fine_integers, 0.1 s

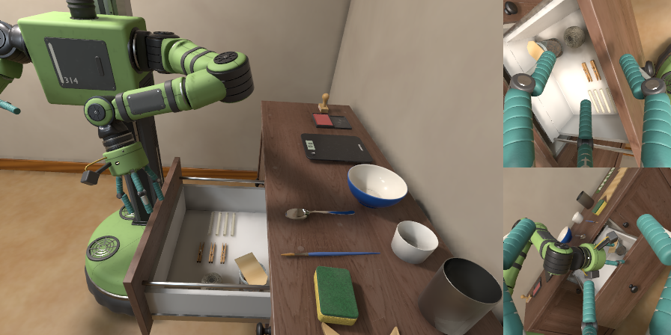R 414 -28 503, 45 89 -8, 85 -45 -28, 102. L 414 226 257, 33 35 -88, 7 -94 -35, 71. Camera 896 448 727, -81 3 -58, -1 100 6
41366,-2849,50295,-16767,-7318,-13002,10193,41394,22556,25671,-27374,-175,-4874,7126

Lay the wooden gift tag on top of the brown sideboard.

41368,-2833,50292,-16782,-7315,-13007,10200,42807,29776,26271,-27671,-33,-5652,7726
